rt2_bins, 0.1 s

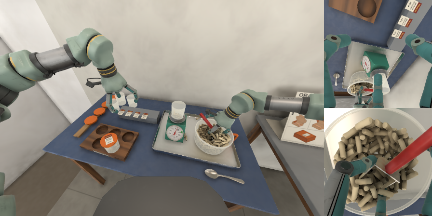R 491 -275 885, 12 26 -96, 71 -70 -10, 88, tips 0 -11 147, 67 40 145, -53 42 145. L 514 179 1069, 16 -7 -98, 80 60 9, 96, tips 0 56 146, 48 -28 146, -49 -28 146. Base. Head 0 40. Camera 111 -1 1373, 76 0 -65, 0 -100 0

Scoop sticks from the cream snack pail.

0 131 130 133 120 139 127 123 128 128 128 128 128 128 128 128 128 128 128 128 128 128 128 82 128 128 128 128 128 128 128 128 128 128 128 128 128 128
